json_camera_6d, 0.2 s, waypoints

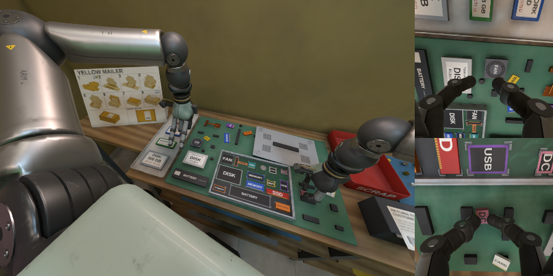R 372 198 517, 0 68 73, 23 -71 66, 7, tips 0 -13 145, 23 102 129, 0 12 147, -23 103 129. L -88 -36 596, 0 67 74, 32 -70 64, 21, tips 0 20 145, 23 -102 130, 0 -18 146, -23 -102 130. Base. Head 30 48. Camera 551, 0 -67 -74
{"right": {"position": [0.372, 0.198, 0.517], "rotation": [-0.973, -0.169, 0.159, 0.232, -0.712, 0.663], "gripper": 0.007, "thumb": [0.000, -0.013, 0.145], "index": [0.023, 0.102, 0.129], "middle": [0.000, 0.012, 0.147], "ring": [-0.023, 0.103, 0.129]}, "left": {"position": [-0.088, -0.036, 0.596], "rotation": [-0.949, -0.233, 0.213, 0.316, -0.702, 0.638], "gripper": 0.021, "thumb": [0.000, 0.020, 0.145], "index": [0.023, -0.102, 0.130], "middle": [0.000, -0.018, 0.146], "ring": [-0.023, -0.102, 0.130]}, "base": [0.000, 0.000, 0.000], "head": [0.528, 0.833]}

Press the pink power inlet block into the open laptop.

{"right": {"position": [0.371, 0.200, 0.520], "rotation": [-0.973, -0.169, 0.158, 0.232, -0.713, 0.662], "gripper": 0.008, "thumb": [0.000, -0.013, 0.145], "index": [0.023, 0.102, 0.129], "middle": [0.000, 0.012, 0.147], "ring": [-0.023, 0.103, 0.129]}, "left": {"position": [-0.088, -0.037, 0.596], "rotation": [-0.949, -0.232, 0.214, 0.316, -0.702, 0.638], "gripper": 0.020, "thumb": [0.000, 0.020, 0.145], "index": [0.023, -0.104, 0.129], "middle": [0.000, -0.018, 0.147], "ring": [-0.023, -0.104, 0.129]}, "base": [0.000, 0.000, 0.000], "head": [0.528, 0.833]}
